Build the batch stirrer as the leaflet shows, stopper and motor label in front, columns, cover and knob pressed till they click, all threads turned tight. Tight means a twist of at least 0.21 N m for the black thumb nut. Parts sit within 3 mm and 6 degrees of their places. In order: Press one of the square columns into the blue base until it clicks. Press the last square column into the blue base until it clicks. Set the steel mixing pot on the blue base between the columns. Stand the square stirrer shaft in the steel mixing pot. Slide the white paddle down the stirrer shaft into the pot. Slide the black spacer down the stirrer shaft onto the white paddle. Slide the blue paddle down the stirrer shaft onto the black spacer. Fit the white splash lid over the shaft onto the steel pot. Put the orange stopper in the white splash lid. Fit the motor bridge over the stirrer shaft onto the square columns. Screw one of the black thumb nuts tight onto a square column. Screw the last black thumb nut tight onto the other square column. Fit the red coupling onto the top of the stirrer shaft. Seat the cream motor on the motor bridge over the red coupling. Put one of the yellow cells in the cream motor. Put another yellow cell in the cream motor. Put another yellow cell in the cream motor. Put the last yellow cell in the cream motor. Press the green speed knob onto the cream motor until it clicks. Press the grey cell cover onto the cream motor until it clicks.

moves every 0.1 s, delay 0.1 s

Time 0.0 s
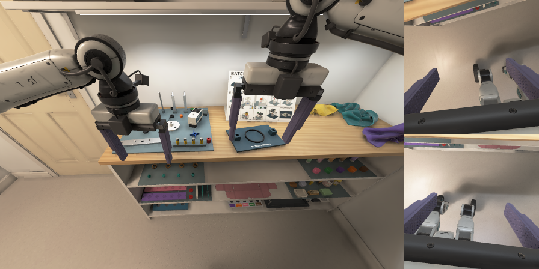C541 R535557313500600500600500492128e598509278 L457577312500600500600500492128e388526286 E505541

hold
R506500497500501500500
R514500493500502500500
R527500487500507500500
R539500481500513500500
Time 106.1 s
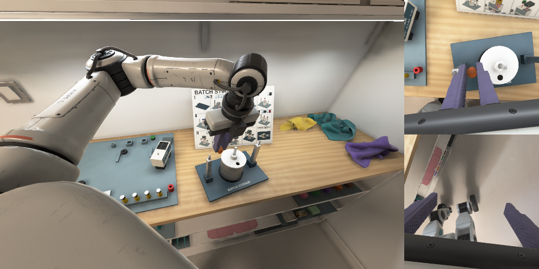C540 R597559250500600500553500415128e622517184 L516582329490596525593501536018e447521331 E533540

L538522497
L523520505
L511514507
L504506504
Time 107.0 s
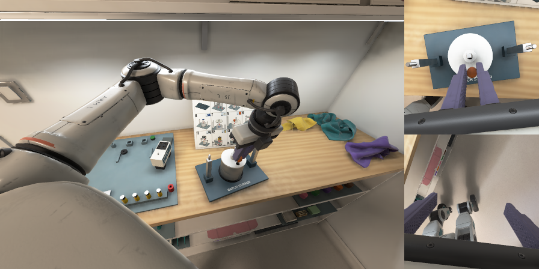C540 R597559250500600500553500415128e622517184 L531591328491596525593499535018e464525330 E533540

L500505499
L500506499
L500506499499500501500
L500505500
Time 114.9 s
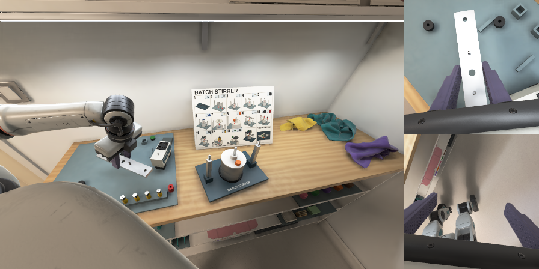C540 R597559250500600500553500415128e622517184 L425598332462590520546501589040e379535296 E533540

L563485524500547500500
L565485520500546500500
L566484517500546499500
L567484514501547499500
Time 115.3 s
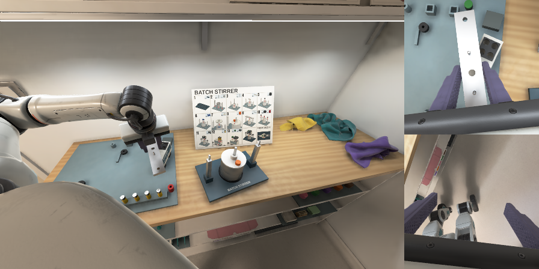C540 R597559250500600500553500415128e622517184 L453592342484591539594501535040e389536309 E533540

L567485510501548499500
Re500501500 L567485506500548499500e521496517
L567485503500547499500e526496518
L567485499501546499500e530497519
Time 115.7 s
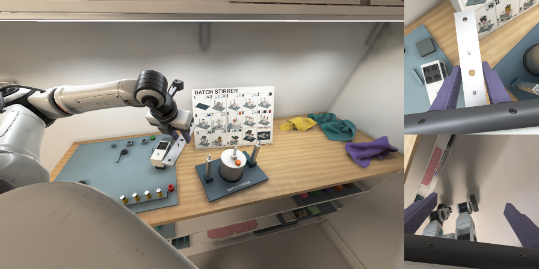C540 R597559250500600500553500415128e622517184 L483585347515591539593500463040e398535317 E533540

L567486495501545499500e535497520
L562488493500538499500e540498520
L556492492500527499500e540498517
L545496493501516499500
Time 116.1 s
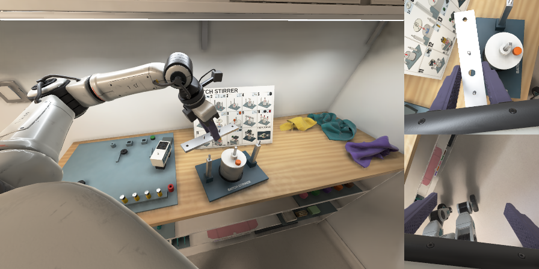C540 R596558250500600500553500415128e622517184 L512579345536591521550500413040e414534326 E533540

L531499495501507500500
L517500497500502499500
L506500499
hold
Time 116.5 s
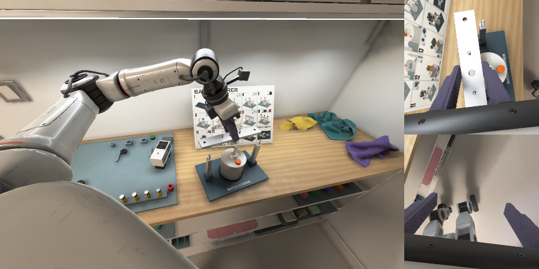C540 R596558250500600500553500415128e621517184 L527578343540591515536500407040e426533330 E533540

hold
hold
L502501492
L504503484
